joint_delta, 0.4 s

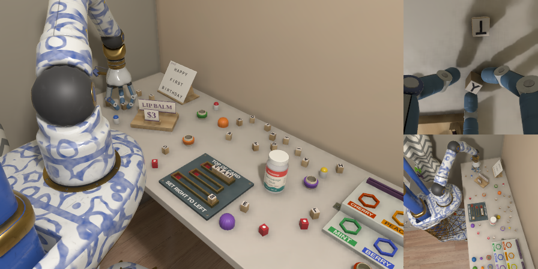R joints -35 56 -10 85 12 41 42, 528 256 753, 0 0 -100, 93 -37 0, 30, tips 0 -23 147, 20 12 146, -20 12 147. Torso joints 506. Base. Camera -340 -463 1361, 75 34 -56, 42 -91 0

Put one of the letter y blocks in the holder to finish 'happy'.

R499499499500501501504483t500511500i492495500m509494500 B500500500
